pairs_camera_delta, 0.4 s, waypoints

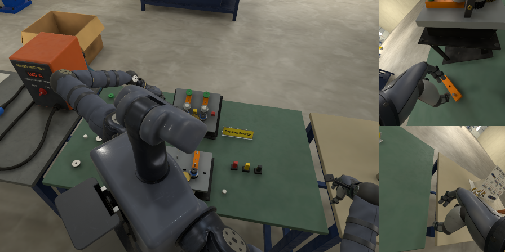R 547 257 883, -4 67 74, 52 -62 59, 48, tips 15 15 124, 24 78 126, 6 78 125, -10 40 65, -21 39 59. L -182 -112 1275, -4 67 74, -92 26 -28, 35, tips 15 -21 124, 24 -72 125, 6 -71 125, -10 -40 66, -21 -39 59. Base. Camera 938, 4 -67 -74

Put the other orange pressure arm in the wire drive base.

R: position x=+0 y=+0 z=+0 grip=+1 thumb thumb_x=+0 thumb_y=-1 thumb_z=+0 index index_x=-1 index_y=+0 index_z=-1 middle middle_x=+0 middle_y=+0 middle_z=+0 ring ring_x=+0 ring_y=+0 ring_z=+0 little little_x=+0 little_y=+0 little_z=+0 | L: position x=+5 y=-1 z=+3 rotation rx=-1.1 ry=+17.6 rz=+19.3 grip=+2 thumb thumb_x=+0 thumb_y=+1 thumb_z=+0 index index_x=+0 index_y=-2 index_z=+0 middle middle_x=+0 middle_y=-1 middle_z=+0 ring ring_x=+0 ring_y=+0 ring_z=+1 little little_x=+0 little_y=+0 little_z=+1 | base forward=+0 left=+0 turn_left=+0.0
